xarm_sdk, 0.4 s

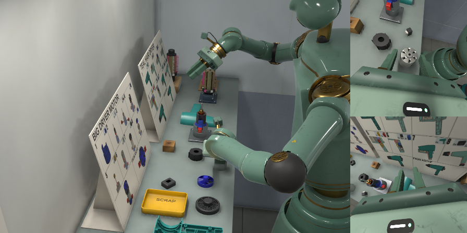R 540 -245 178, 69 38 -61, 48 -88 0, 24. L 394 122 53, -1 -77 -64, -100 1 0, 58. Base. Camera 384 1412 851, 11 -88 -46, -99 -14 3
right.set_servo_cartesian([540.3, -244.9, 178.2, 179.7, -52.2, 28.9])
right.set_gripper_position(187)
left.set_servo_cartesian([394.2, 122.0, 53.5, -179.8, -50.3, -90.8])
left.set_gripper_position(448)
base.move(0.0, 0.0, 0.0)

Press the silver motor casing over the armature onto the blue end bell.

right.set_servo_cartesian([540.3, -244.8, 178.2, 179.7, -52.2, 28.9])
left.set_servo_cartesian([394.7, 118.2, 43.1, -179.6, -50.2, -90.8])
base.move(0.0, -0.1, 0.0)
